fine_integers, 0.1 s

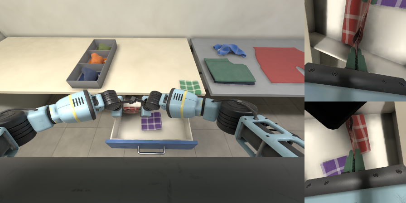R 530 76 751, 27 42 -87, 96 0 30, 3. L 528 189 753, 31 1 -95, -95 -1 -31, 3. Base. Head 0 54. Camera 163 0 1352, 59 0 -81, 0 -100 0
53028,7618,75124,-20069,-21547,-7738,310,52755,18898,75342,-20583,20415,-3155,302,0,0,0,6,9404

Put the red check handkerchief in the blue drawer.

51715,7611,74117,-20060,-21427,-7470,27,51401,18898,74231,-20671,20513,-2992,22,4,1,0,5,9397
